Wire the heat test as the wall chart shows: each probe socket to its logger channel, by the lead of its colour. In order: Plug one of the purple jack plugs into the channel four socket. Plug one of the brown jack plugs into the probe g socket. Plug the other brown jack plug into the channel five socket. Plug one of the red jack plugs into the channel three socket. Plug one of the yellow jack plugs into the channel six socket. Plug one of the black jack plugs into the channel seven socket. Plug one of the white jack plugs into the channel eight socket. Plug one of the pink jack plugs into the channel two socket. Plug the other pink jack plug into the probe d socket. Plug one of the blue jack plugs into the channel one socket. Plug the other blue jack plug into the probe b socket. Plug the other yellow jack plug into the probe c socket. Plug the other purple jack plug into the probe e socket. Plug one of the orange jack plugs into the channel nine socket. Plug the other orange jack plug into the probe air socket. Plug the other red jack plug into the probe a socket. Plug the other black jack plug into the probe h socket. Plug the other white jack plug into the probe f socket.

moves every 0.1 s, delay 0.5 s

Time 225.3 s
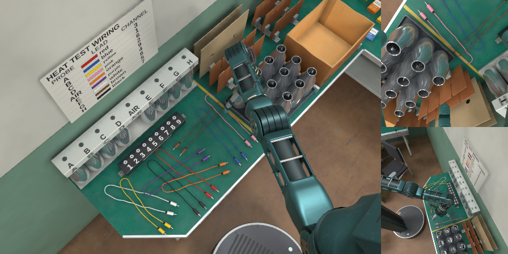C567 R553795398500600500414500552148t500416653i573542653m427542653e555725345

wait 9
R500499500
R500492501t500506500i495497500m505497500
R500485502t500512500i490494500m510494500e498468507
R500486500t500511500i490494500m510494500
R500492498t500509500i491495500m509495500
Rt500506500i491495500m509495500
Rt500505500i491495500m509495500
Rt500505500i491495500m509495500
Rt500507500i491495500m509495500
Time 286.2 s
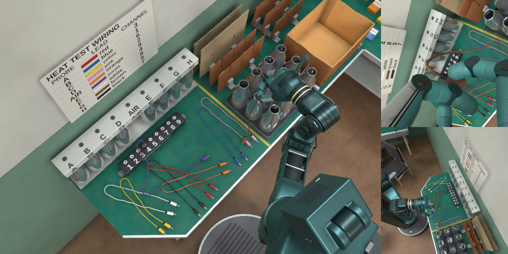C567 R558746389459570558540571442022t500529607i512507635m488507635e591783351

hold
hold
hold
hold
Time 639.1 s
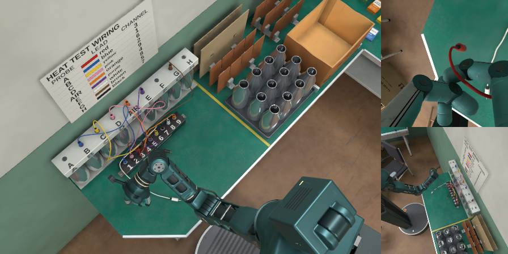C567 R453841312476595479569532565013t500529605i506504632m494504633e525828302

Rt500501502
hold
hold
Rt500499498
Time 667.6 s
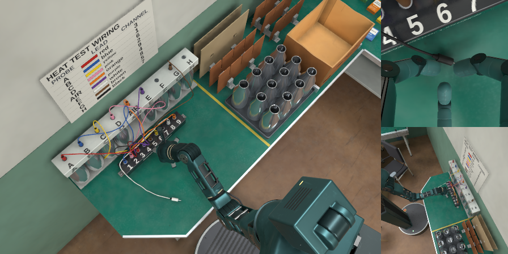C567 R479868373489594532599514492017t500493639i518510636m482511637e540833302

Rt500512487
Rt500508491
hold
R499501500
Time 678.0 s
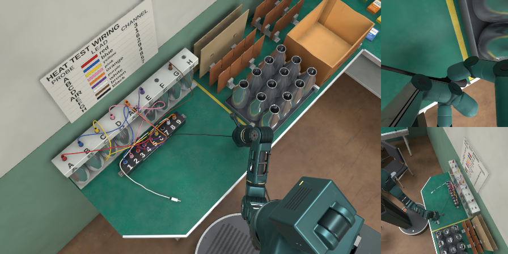C567 R563862388522592534598480491020t500529604i511507634m488507635e561833308

R477477518507504517500
R477477520507505517500
R477477520506504517500
R477477521506504517500
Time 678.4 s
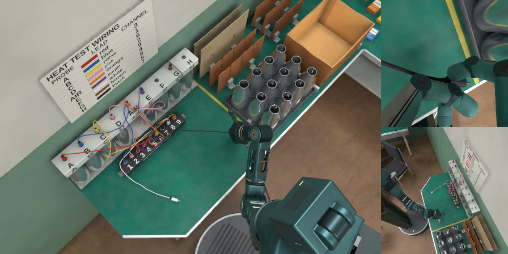C567 R554853392510592538599495486021t500529604i511507634m488507635e561832310

R478477521506504517500
R478477521506504517500
R478476522506505517500
R479476522506505517500
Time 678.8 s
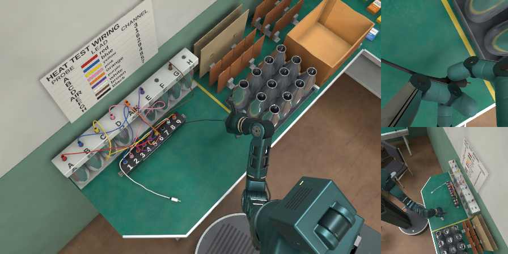C567 R542841402487587548595525480020t500528604i511506634m488507635e561831314

R479475522506504517500
R479474524506504518500
R479474525505505518500
R478473527505505517500
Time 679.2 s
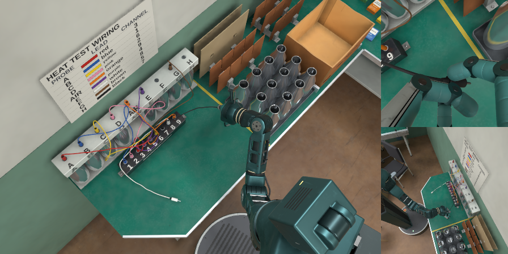C567 R533832411471578555585547477021t500529604i511506634m488507635e560829318

R478473530505506517500
R477474534505506517500
R477476537504507516500
R477480540502509516500
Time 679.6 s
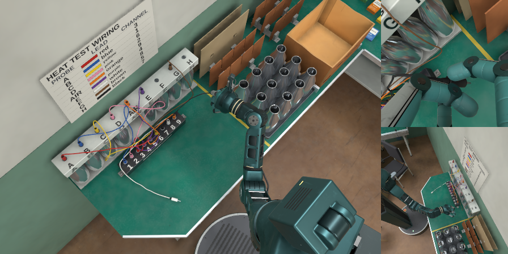C567 R523820422456564563567570476021t500529604i511506634m488507635e559826322

R476485542500511515500
R475493541497512513500
R476500538495512510500
R481504528496509506500
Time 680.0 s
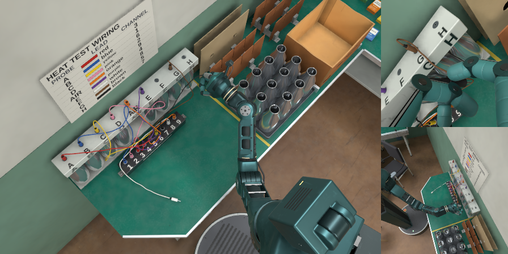C567 R513809437448548571545586475020t500529604i511506634m488507635e554821330

R487505517497505502500
R491504510
R493503507500501500500
R494502506
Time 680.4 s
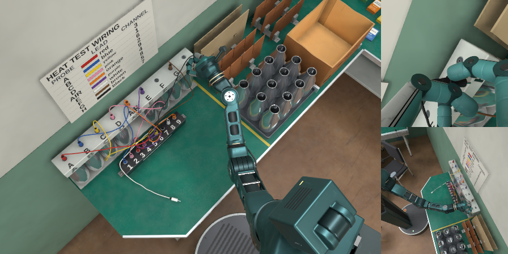C567 R502805455452541577522591466021t500529604i511506634m488507635e546810341

R494502506
R494502506
R494503505
R496503504
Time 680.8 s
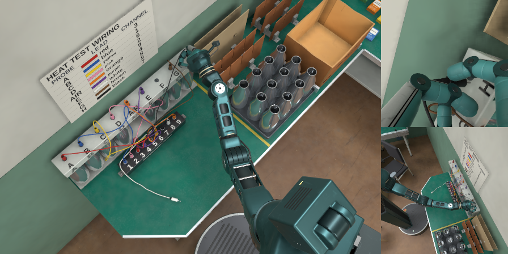C567 R498807461454542579519591462020t500528604i511506634m488507635e542804345

R498505502
R499505501
R500505500
R500504500
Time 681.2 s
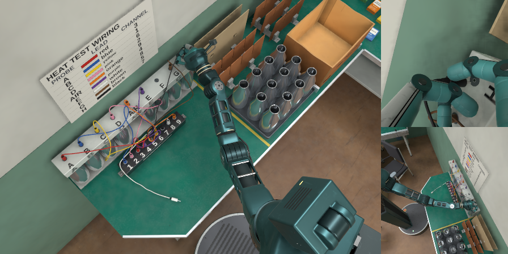C567 R495808464455542579519591462021t500529604i511506634m488507635e540800347

hold
hold
R500503500
R500505500
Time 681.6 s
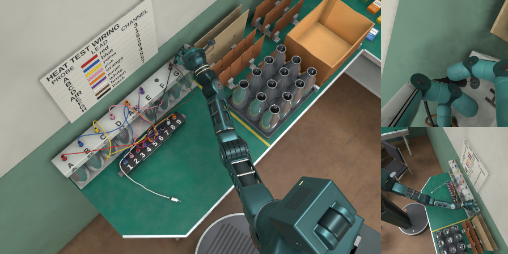C567 R494810464455542579519591463021t500529604i511506634m488507635e540799348

R500506499
R501506499
R501506499
R502506500
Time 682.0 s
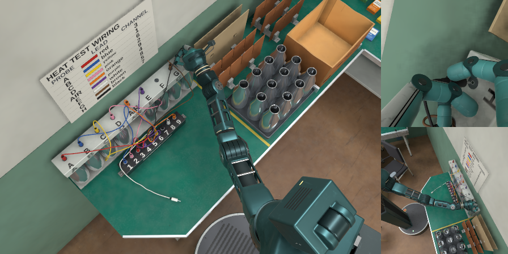C567 R495811464455542579519591462020t500529604i511506634m488507635e540799348

R501508500
R501509500
hold
hold
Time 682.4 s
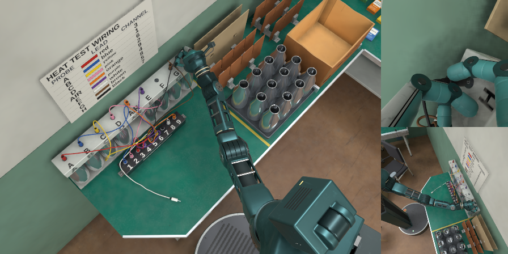C567 R495813464454541579518591463020t500529604i511506634m488507635e540799348

R501506500
hold
Rt500500499i491495494m509495493
R501503500i497498498m504498498
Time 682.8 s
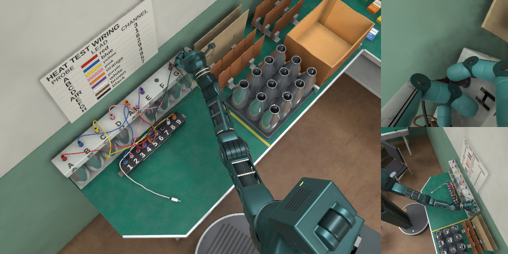C567 R495814464454541579518591463020t500528604i511506634m488507634e540799348

R500499499t500499500i500500501m500500501
R501497495498499497500t500498502i501500500m499500500
R504494492498500495500t500498502i501501499m499501499
R506490492t500497502i501501499m499501499
R504488494t500486513i505503499m496502499
R501491499t500466524i510506501m490506500
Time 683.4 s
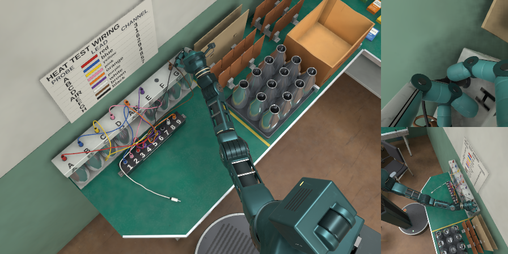C567 R495814464454542579519591463021t500529603i512507634m488507635e540799348

R498494504t500464524m491505501
R496497506t500474516i505503502m495503502
R496499506t500483508i500500501m500500501
Rt500490505i498499501m503498501
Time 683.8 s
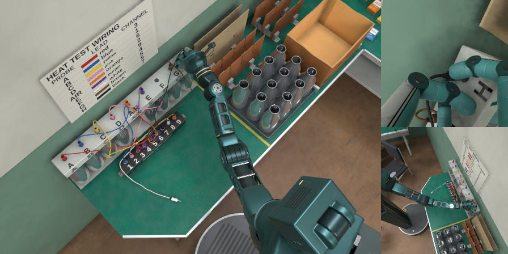C567 R497811461457545578523589461022t500525606i514508634m486508635e541804345

R499499501t500493502i496498500m504498500
Rt500496501
Rm502499500
Rt500499501
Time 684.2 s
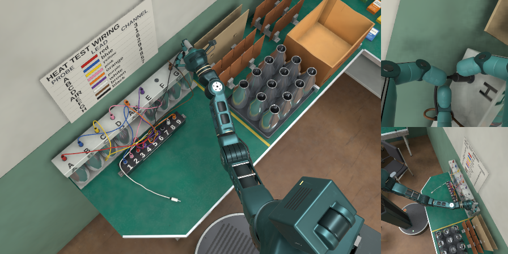C567 R496809462456545578522589461026t500488633i522513636m477513636e540801347

Ri498499501m502499501
Ri498499501m502499501
Ri498499501m503498501
Ri497498500m503498500
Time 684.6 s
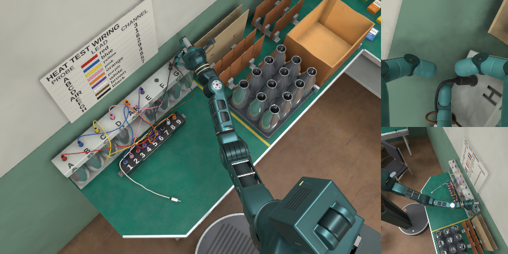C567 R495809463456545578523589461027t500479636i519511636m481511636e540800347

Rm504498499
Ri497498499m504498499
Ri497498499m504498499
Ri497498499m504498499
Ri497498499m504498498
Ri497498499m504498498
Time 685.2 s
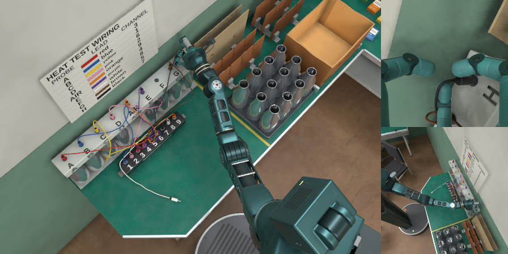C567 R495809463456545578523589461022t500479637i516509637m484509637e540800347

Ri497498499m504498498
Ri497498499m504498498
Ri497498499m504498498
Ri497498499m504498498
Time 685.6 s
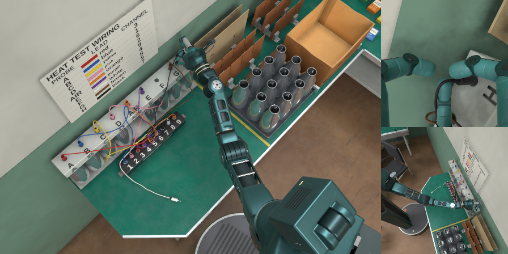C567 R495809463456545578523589461017t500479637i513507636m488507637e540800347

R500505500i496498498
R500511500m504498497
R501515500i496498498m504498497
R501519500m504498498
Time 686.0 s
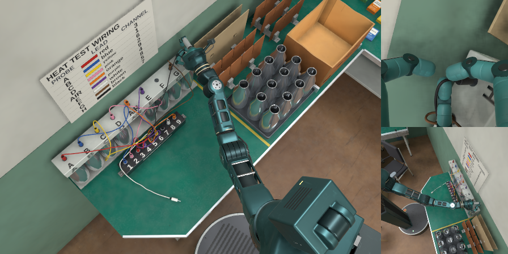C567 R495809463456545578523589461012t500479637i509505635m491505636e540800347

R500520501i497498499
R500521502i498499500
R500521501497501499500
hold
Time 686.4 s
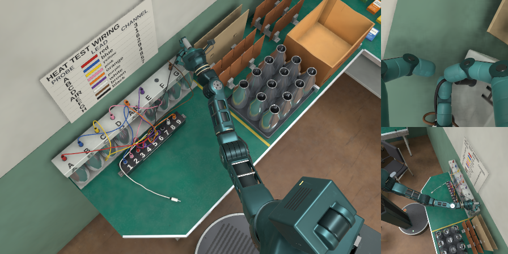C567 R495810463456544578522590462009t500479637i507504634m493504634e540800347

R500514499m503499499
R501507499
R501503499
hold
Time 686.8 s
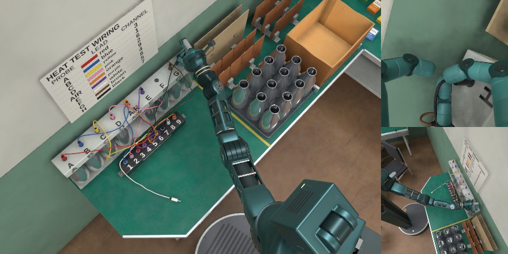C567 R495811463456543579522590463008t500479637i507504633m493504633e540798348

hold
R501502500t500504500i508505503m492505503
R501501499t500500499i514508503m486508502
R502501498t500499500i515509503m485509502
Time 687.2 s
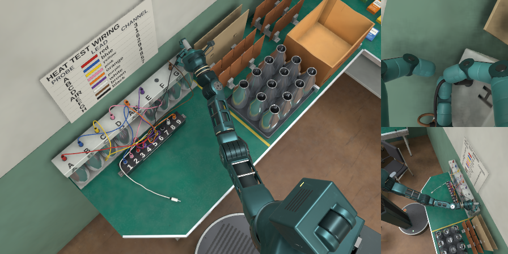C567 R495812463457545578523589461009t500479637i507504633m493504634e540800347

R503499496i508505501m492505501
R503498494i501501500m499501500
R503498493i498499500m502499500
R504498493
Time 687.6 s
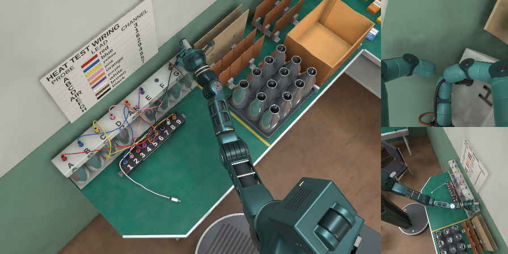C567 R495811463457545578522589461012t500481637i510506635m490506635e540800347

R504499494m502499500
R504498493
R505498491
R509498489
